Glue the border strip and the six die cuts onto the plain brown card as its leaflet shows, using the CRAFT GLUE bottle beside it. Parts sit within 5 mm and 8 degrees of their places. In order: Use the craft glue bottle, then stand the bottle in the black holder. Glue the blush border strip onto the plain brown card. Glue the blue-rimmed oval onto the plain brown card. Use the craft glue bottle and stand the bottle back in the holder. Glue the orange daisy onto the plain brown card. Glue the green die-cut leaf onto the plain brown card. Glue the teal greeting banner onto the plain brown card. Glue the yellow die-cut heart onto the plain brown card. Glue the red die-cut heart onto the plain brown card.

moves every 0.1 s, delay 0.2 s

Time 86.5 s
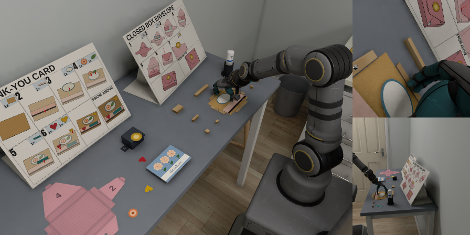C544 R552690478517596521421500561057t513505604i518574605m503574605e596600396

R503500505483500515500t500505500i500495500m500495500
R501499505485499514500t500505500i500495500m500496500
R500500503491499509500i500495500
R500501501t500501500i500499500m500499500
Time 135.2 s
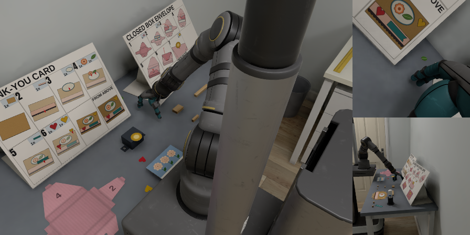C544 R478687450500600500421500561081t513489603i518589604m503590605e535582397

R453499542503495495500
R452499542504495495500
R457499536503495495500
R465499529503496496500
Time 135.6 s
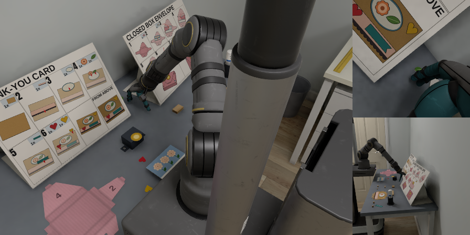C544 R465687461505600503418502558081t513489603i518589604m503590605e518585401

R478499518
R489499510
hold
hold
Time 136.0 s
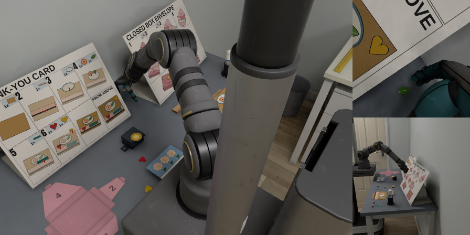C544 R452687472509599506416505554081t513489603i518589604m503590605e504594402

hold
R501507499498502501500
R501513498496503503500
R501516498496503503500
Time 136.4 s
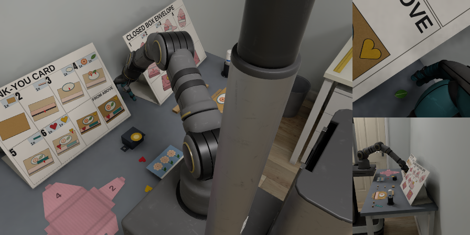C544 R451687473509599506416504554081t513489603i518589604m503590605e503594402

R501513499
R503509498499501501500
R506504496
R508502493
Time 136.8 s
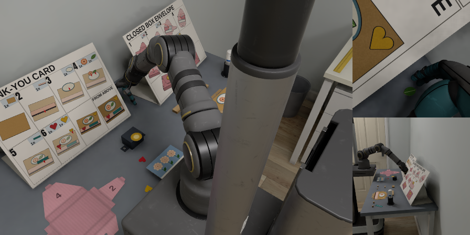C544 R451691472507600502417504556081t513489603i518589604m503590605e504597404

R510501492
R510501492m500496501
R511501491
R514501489m500495501
